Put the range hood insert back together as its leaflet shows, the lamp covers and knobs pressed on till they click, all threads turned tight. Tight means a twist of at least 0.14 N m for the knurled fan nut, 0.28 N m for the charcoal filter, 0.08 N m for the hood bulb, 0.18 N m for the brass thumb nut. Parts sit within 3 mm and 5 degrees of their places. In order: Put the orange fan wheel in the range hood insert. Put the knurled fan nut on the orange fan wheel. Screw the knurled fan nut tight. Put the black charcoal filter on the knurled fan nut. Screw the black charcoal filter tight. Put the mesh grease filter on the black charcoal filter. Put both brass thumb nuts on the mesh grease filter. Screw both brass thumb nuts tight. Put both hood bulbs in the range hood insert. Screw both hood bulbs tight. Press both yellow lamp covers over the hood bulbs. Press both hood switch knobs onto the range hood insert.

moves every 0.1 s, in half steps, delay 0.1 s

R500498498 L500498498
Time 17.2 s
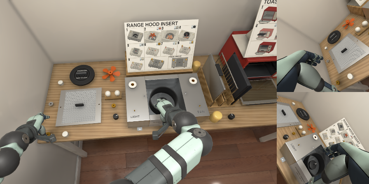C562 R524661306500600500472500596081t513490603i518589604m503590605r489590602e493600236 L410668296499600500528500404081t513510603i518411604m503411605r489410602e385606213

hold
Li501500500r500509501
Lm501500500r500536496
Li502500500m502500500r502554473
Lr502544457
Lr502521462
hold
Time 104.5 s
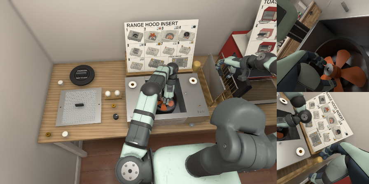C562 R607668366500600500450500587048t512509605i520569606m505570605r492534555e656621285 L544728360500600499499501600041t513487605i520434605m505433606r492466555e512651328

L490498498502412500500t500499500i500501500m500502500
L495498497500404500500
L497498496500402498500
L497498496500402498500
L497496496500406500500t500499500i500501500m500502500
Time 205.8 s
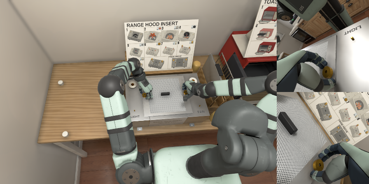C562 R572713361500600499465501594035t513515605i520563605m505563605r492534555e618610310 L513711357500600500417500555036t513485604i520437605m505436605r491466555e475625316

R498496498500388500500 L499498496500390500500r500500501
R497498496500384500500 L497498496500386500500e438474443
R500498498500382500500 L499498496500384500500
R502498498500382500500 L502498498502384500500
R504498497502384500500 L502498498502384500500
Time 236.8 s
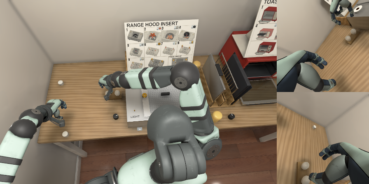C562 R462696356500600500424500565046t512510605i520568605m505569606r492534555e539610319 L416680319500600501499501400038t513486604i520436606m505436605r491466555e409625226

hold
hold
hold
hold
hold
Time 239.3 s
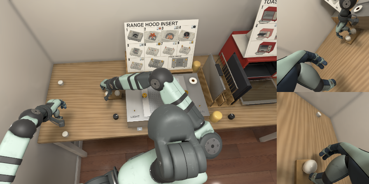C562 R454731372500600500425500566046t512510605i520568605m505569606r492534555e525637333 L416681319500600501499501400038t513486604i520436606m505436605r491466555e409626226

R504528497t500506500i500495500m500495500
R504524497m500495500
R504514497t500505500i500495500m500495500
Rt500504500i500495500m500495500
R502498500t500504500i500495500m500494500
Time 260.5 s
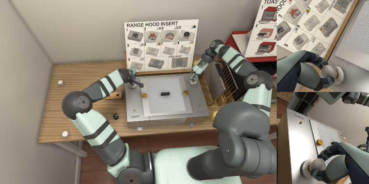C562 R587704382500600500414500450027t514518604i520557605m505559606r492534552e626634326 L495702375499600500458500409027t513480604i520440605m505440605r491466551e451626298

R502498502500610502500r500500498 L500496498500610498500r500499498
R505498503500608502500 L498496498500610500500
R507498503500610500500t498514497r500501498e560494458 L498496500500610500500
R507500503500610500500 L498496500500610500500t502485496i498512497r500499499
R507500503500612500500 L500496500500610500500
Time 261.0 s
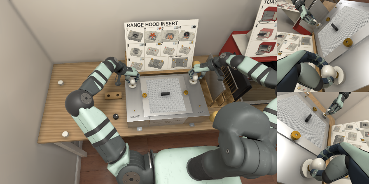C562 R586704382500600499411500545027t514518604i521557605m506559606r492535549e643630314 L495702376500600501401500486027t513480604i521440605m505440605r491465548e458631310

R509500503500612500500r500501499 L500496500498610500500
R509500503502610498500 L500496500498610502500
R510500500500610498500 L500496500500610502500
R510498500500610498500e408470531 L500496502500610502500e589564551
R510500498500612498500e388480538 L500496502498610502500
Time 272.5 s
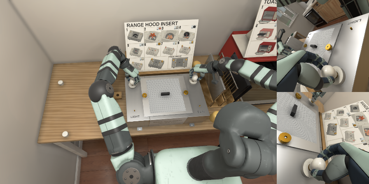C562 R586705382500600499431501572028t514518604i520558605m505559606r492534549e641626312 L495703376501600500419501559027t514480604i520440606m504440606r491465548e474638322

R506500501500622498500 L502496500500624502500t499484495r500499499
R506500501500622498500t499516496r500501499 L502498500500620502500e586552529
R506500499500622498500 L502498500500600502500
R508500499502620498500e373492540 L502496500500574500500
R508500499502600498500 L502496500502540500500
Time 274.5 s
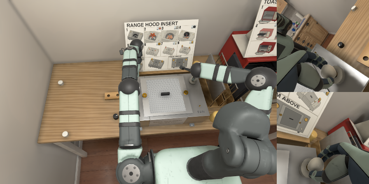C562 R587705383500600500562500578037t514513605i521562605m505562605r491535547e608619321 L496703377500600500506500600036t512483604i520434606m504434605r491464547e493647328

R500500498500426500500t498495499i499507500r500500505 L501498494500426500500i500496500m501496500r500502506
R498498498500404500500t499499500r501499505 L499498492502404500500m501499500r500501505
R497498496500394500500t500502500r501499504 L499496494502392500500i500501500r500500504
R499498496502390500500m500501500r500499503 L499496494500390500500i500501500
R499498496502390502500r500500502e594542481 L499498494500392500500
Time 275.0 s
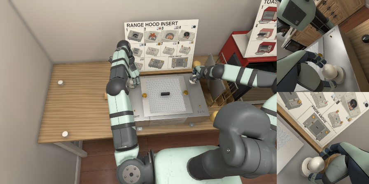C562 R587705383500600499484501599046t513510604i520568605m505568605r492534554e632620313 L496703376500600500429500571046t512490604i520431605m505431605r491466555e478640324

R498498498500390502500 L497500494500392500500
R498500498500390500500r500500501 L497500496502390500500
R498498498500388500500 L497500496502390500500e397496437
R499498496500390502500 L497498496502392500500
R499498496502390502500 L497498496500390500500
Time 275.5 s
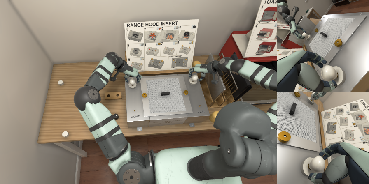C562 R587705382500600499408501540046t513510604i520568605m505569605r492534555e640628315 L495703376499600500402499480046t513490604i520431606m505431605r491466555e452635308

R501500496502390500500 L502498498500390500500
R501498496500392500500 L502498498500390500500
R501500494500392500500 L502500498500390500500e492494487
R501500494500390500500 L502500498502390502500
R501500494500392500500 L502500500502392502500
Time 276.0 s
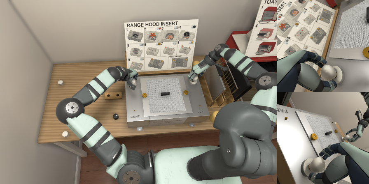C562 R587705382500600501417500444046t513510604i520568605m505569605r492534555e622636329 L495703375500600499464499407046t513490604i520431606m505431605r491466555e446633300

R503500495500394500500t500502500i500499500m500499500 L502498500500394502500t500498501i500501500m500501500
R503498495500410500500t500505500i500495500m500495500 L502498500500408500500t500495501i500505500m500505500
R503498495500434498500t500505500 L504498499502432502500
R501498494500468498500t500505500i500495500m500495500 L502500498500466502500t500495500i500505500m500505500
R499498494500494500500t500504500i500495500m500495500 L499500496500492500500t500495500i500506500m500505500
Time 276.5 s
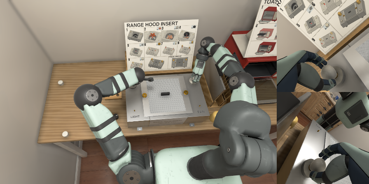C562 R587705382500600500473500404036t513515604i520564605m505564605r492534555e607646335 L496703376500600500532500405037t513485605i520436606m505436605r491466555e462626309

R499498494500504500500i500495500m500495500 L497498496500502500500i500506500m500505500
Rt499503500i500496500m500495500 L500498498t500495500i500506500m500505500
Rt499499500i500496500m500495500 Lt500495500i500501500m500501500
R501498496500504500500i500496500m499500500 L502500498500504500500t500496499i500503499m500501499
R501498496500524500500i500495500m500501500 L501500496500522500500t501489497i499506498m500504498r500500499
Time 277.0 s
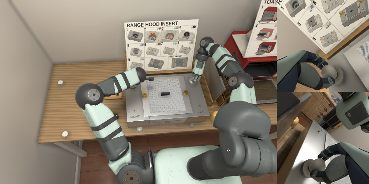C562 R587705382500600500470500405031t513515604i520558605m505559606r492534555e608646335 L495703375500600500530500405030t513481605i520439606m505439605r491466555e461626308

R500500498500548500500t500506500i500499500m500497499 L500500498500548500500t501484495i499510497m500508497r500500498e450522477
R500500498500578500500t501513498i499496499m500493498r500500498 L500498498500578498500t502483496i499511498m500509498
R498498498500600500500t501517497i499493498m500490497 L499498496500602498500t502484496r500500498
R500498498500614500500t501516496i499492497r500500497 L499498496500614498500r500500498
R500500500500618500500t501517496i499490497m500489497 L502498498500620500500r500500498
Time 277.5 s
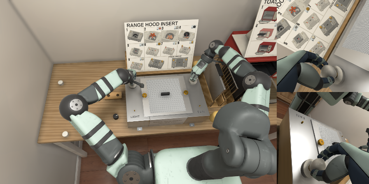C562 R587705382501600500414500449028t513518604i520557605m506560605r492534553e623636328 L495703375500600499459499409027t513480604i521440606m505440605r491466552e446633300

R502500502500620500500t500515497i498491498r500500498e589468446 L502498498502622500500m500508497r500500498e501524518
R502500502500620500500t500516496i498491498r500500498 L502498500502622500500
R504500501500620500500r500500498 L500498500500622500500r500500498
R505500503500622500500m499489496r500500498 L500498500500622500500
R507500503500622500500r500500498 L502498500500622500500
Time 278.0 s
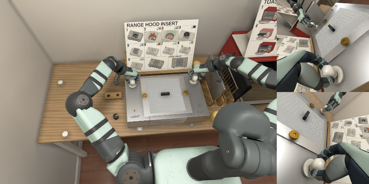C562 R586705382500600499415501553027t514518604i520557605m506559606r492534550e641628314 L495703376500600500400500495027t513480604i521440606m505440605r491466550e456635310

R507500503502622500500 L500496500500622500500r500499498
R508500501502622498500t499516496r500501498 L500496500500622500500
R508500501500622498500 L502498500500622502500
R508500501500622498500e388474536 L502498500500622502500
R510500498500622498500t497516496r500501499 L502498498500620502500
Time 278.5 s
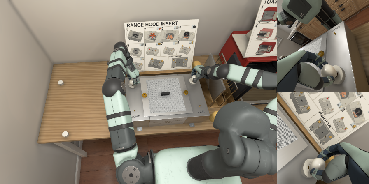C562 R586706383499600499509501600027t515518604i520557605m505559605r492535548e626619316 L495703376501600500451500587027t514479604i521439606m505439605r491465548e484643326

R510500496500604498500 L502498498500602502500
R510500496500580498500 L502498498500578502500
R509500495500546498500t495517496r500501500 L502496498500544502500
R507500495500520498500 Li498512497m500510497r500499499
hold
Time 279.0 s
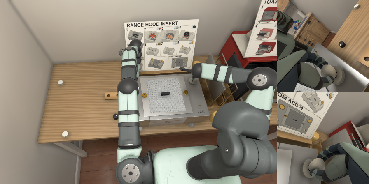C562 R586706383499600501563500578027t515517605i520556605m505558605r492536547e607620321 L495704376500600499508501600027t512478604i521439606m505438605r491464547e493647328

hold
R505500495 L502496498502502500500t502488497i498511498m500509498
R503500495t496514497i499494498m500493498 L502496498502506500500t501495499i499504499m500504499
R503500495498504500500t499505499i500498499m500498499 Lt500501500i501500500m500500499
R505500495498506500500t500499500i500501500m500501500 Lm500499500
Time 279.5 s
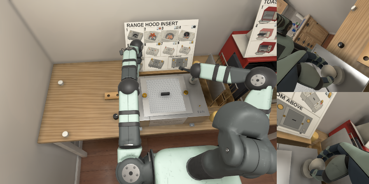C562 R586706383500600501564500577028t514517605i520557605m506559606r492536547e606620321 L496703377501600499512501599029t512479604i520437606m505437606r491464547e494647328

R503500495498506500500 Lt500501500i500500499
Rt500499500i500501500m500501500 L501500496502494500500t500502500i499500500m500500499
Ri500501500m500501500 L501500496502476500500t500503500i499498500m500499500
R502502498500496500500t499498500i500503500m500503500 L501500496500454502500t500507500i499495500m500495500r500501502
R502500498500476500500t499494500i499509500m500507500r500499502 L499500494500424500500t500509500i499493499m500491500r500502505
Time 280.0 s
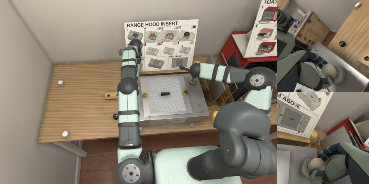C562 R587706383500600500566500575033t515514605i521559605m506560605r492536547e606620322 L496703377500600500495500600035t512482604i520434606m505434605r491464547e492648328

R504498497500452498500t498492500i499510500m500508500r500499504 L499500494500402500500i500495499m500494500r500502506e453480487
R503498495500424498500t498495500r500499504 L499496494502392500500i500499500m500499500r500501505
R501498496500404500500t498499500i500503500r500499505 L501496492502390500500i500501500m500502500r500500504
R499500496500394502500t499502500r500499504e621522471 L501496492500390500500m500503500
R500500498500390502500r500499503 L501498494500390500500i500501500r500500502
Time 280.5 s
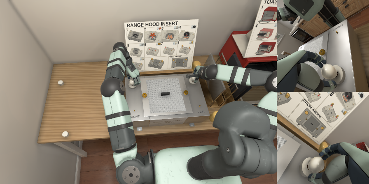C562 R587706383500600499502501600047t513509605i520569605m506568606r492534553e628620315 L496703376500600500416500554046t512489604i520431605m505430605r491466555e473637321

R500500500500390502500r500499502 L499500496500392500500
R498498498500388502500 L498498498500390500500
R497498496502388500500 L497498496500390500500
R499498496502390500500 L499498496502390500500e422516441
R500498498500390502500 L502500498502390500500
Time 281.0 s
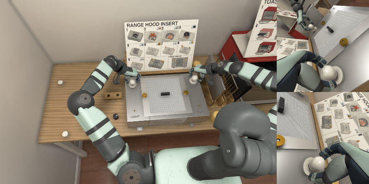C562 R587706382501600500417501556046t513510605i520569605m506568606r492533555e641628313 L495703375500600500409500459045t512489604i520431605m505431605r491466556e448636304

R500498498500390502500 L500500498500390500500
R502500498500390500500 L502500500500390500500
R503500495500390500500 L502500500500390502500
R501500494500392500500 L502500500500390502500e550470533
R501500494500392500500 L502500500500394502500t500498500i500502500m500502500
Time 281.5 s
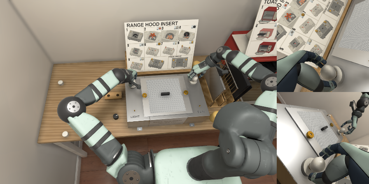C562 R587706382500600500408500460046t513510605i520569605m506568606r492533555e626635326 L495703375500600499485499401045t512489604i520431605m505431605r491466556e449632303

R501498494500392500500 L502498500502412502500t500495500i500505500m500505500
R501498494500396500500t500501500i500498500m500498500 L502498500502436502500m500505500
R501498494500414500500t500505500i500495500m500495500 Lt500496500i500505500m500505500
R501498494500436498500m500494500 L499498496500494500500t500496500i500505500m500505500
Ri500495500m500494500 Lt500496500i500505500m500505500
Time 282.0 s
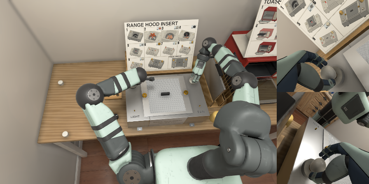C562 R587706382500600500469500405039t513513605i520565605m506564606r492533555e608646335 L496703376500600500531500405034t512484604i520438605m505438605r491466556e461628309

R499500494500496500500t500504500i500495500m500494500 Lt500496500i500505500m500505500
Rt500505500i500494500m500494500 Lt500499500i500501500m500500499
Rt500501500i500494500m500494500 L502500498500506500500t501495499i499504499m500503498r500500499
Rt500499500i500494500m500499500 L501500496500526500500t501488497i499506498m500506497r500500497
R499498496500506500500i500494500 L499500496500550500500t501484496i499509498m500509498
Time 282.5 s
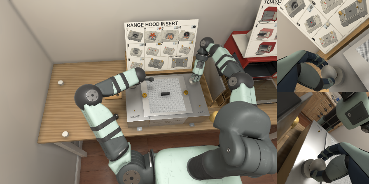C562 R587706382500600500471500404031t513515605i520558606m506559606r492533555e608646335 L495703376500600500523500403029t513481604i520440605m505440605r491466554e458628308

R499498496500524500500t500506499i500498499m500496498 L499498496498580498500m500509498
R499498496500548500500t501512498i499496499m500493498r500501498 L499498496498604498500i499510498r500500498e425544459
R500498498500578500500t501518496i499493497m499490496r500500497 L502498498500616498500r500500498
R500498498500604500500t501513497i499494498m499492497 L502498498502620500500r500500498
R502498498500616500500t500513497i499493498m499491497r500500498 L502498498502622500500t501485496r500500498
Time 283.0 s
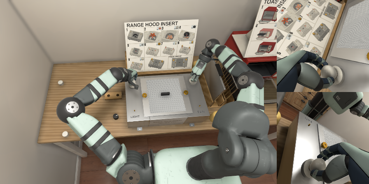C562 R587706382500600500425500433028t513517604i520557605m505559606r492534553e619639330 L495703376499600499438499421027t513481604i520441605m505440605r491466551e444636300

R502496500500620500500t500514497i498492498r500500498 L500498498502622498500
R502498502500622500500t501516497m500489497r500500498e591470445 L500498500500622498500i499509498r500499498
R502498502500622500500t501516496i498491497m500489496r500500498 L500498500500622500500
R505498503500620500500r500500498 L502498500500622500500
R505498503500622500500t500516496i499490497r500501498 L502498500500622500500t498486496r500499498
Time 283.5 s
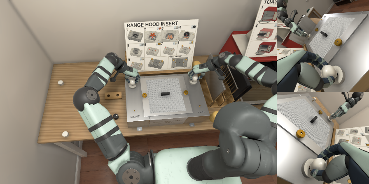C562 R586706382500600499407501536027t514518604i520557605m505559606r492534550e640630316 L495703376500600500402500520027t516480604i520440605m505441605r491465549e463636315

R507498503500622500500 L500496498500622500500
R506498501500622500500 L500498498500622502500
R506498501502622498500t498515496r500501498 L499500496500622502500t495488497i499512497
R508498501502624498500e411464526 L497502494498620502500
R510496500500624498500e386474536 L495502495498600502500
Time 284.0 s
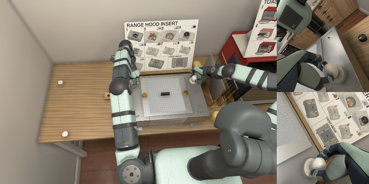C562 R586706383499600499488501599027t511518604i521557605m506559606r492535547e632621315 L496703377501600501472500596025t514478603i520439606m504442605r491464547e489645327

R508496499500622498500e371488540 L495502497498576500500
R504496497502602498500t504516497r500501500 L493502497500542500500
R497494496502576498500t505513498m500496499
R494496499500544500500t507515497i498489497 Lt497491498i499514497
Rt508516496i498489497 L492504499500500500500
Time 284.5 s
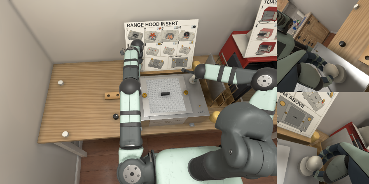C562 R588706382500600500563500578022t508519604i520557605m505551603r492536547e609621322 L497703376500600500508500600024t513477603i520438606m504442605r491464547e494647328

R492498501
Rt510515496
Rt510517496i498488497m500499500 Lt500489497i499515496m501507497
R498498498t511521494i497486496m500497499 L496502499t501485495i499517495m501509496
R503498495t509518495i498488496 L502502500t501487496i499513497m501507497
R502498498500502500500t503506499i499496499m500499500 L502502500502502500500t500495499i500505499m500503499
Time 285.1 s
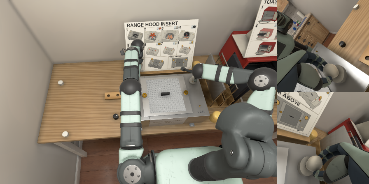C562 R589706382500600500564500577020t509521604i520556605m505550603r492536547e609620321 L497703376500600499509501600023t510476603i520439605m505443605r491464547e494647328

R500498500500506500500t498499500i501500500m500502501 L500502500502506500500t500501500i500499500m499500500
R498498500500506500500t498498500i500501500m500503501 Lt500502500m499499500
Ri500501500m500503500 Li499500500m500499500
Rt500499500i500502500m500503500 Lt500502500i500501500m500499500
R497500496500498500500t501498500i500503500m500504500 L497502494500496498500t500503500i500499500m500497500
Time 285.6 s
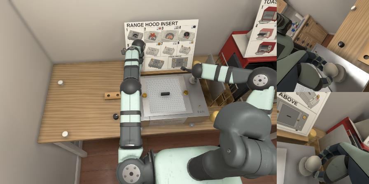C562 R589706382500600500566500575024t507518604i520558605m505552603r492536547e608620322 L497703377500600500512500599027t510477603i519435606m504441605r491464547e495647328

R494500501500486500500t502494500i500507500m500509501r500499502 L493502495500484498500t500508501i500496500m500492500r500501502
R488500504500470500500t504491500i500509500m500513501r500499504 L489502496500468500500t501510501i500493500m501489500r500501504
R490498504500450500500m500512501r500499504 L491500495502448500500t502509501i500495500m501493500r500501504
R496498499500434500500t504504501i500498500m500499501r500498507 L495498495502434500500t502498501i501502500m501502500r500501507
R499496496500438500500t502508500m500496500 L499498494502438500500t502494501m501505500
